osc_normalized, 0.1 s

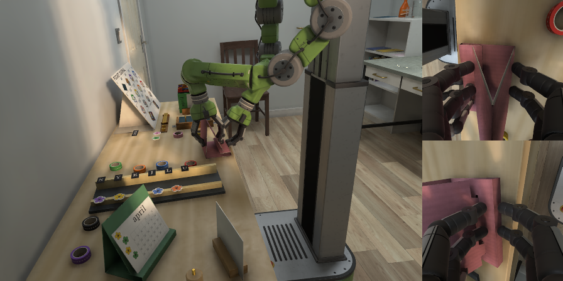R 284 -23 22, 53 3 -85, -85 -4 -53, 13, tips 19 -15 147, 18 15 146, -18 14 147, -18 -15 147. L 344 42 63, -17 -1 -99, 98 10 -17, 46, tips 18 31 147, 18 -31 146, -18 -31 146, -18 31 146. Base. Camera 386 1067 503, -4 -92 -40, -100 7 -7

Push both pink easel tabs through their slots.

[0.000, 0.000, 0.000, 0.000, 0.000, 0.000, 0.79, 0.000, 0.000, 0.000, 0.000, 0.000, 0.000, 0.000, 0.000, 0.000, 0.000, 0.000, 0.000, 0.002, 0.002, 0.002, -0.002, 0.010, 0.000, 0.29, 0.000, 0.000, 0.000, 0.000, 0.000, 0.000, 0.000, -0.004, 0.007, 0.000, 0.000, 0.000, 0.000, 0.000, 0.000]
